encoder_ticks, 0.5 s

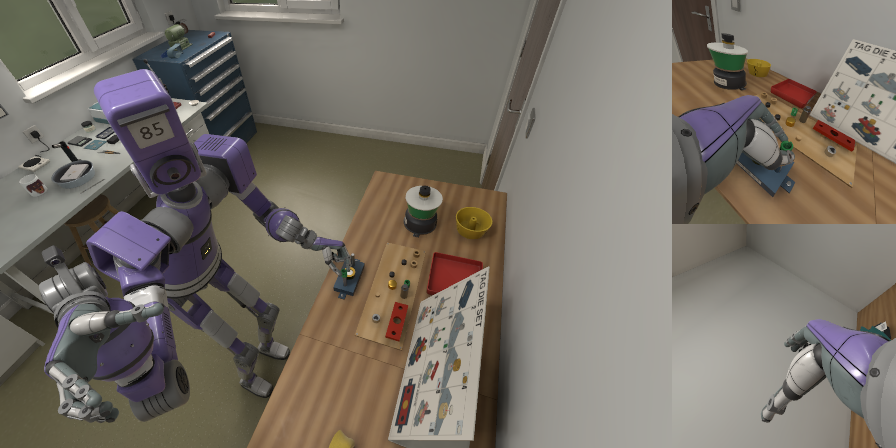R joints 82 43 23 131 22 -99 98, 410 -428 628, 97 20 16, 19 -98 8, 96, tips 15 -12 123, 21 106 124, 4 106 125, -13 107 122. L joints 23 21 -27 135 -14 -82 98, 466 114 100, 54 -47 -70, -65 -76 0, 7, tips 15 -32 124, 16 -63 125, 7 -44 65, -10 -42 58. Torso joints 468. Base. Camera 728 -493 1009, -28 63 -72, 94 34 -7
2983,2532,2307,3540,2295,920,3160,96,15,-12,123,21,106,124,4,106,125,-13,107,122,2315,2288,1744,3582,1886,1120,3160,7,15,-32,124,16,-63,125,7,-44,65,-10,-42,58,468,0,0,2048

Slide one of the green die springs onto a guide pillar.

2979,2531,2308,3541,2294,921,3160,96,15,-12,123,21,106,124,4,106,125,-13,107,122,2268,2297,1733,3520,1851,1216,3201,0,17,-39,122,16,-56,123,7,-44,65,-10,-41,58,468,0,0,2048
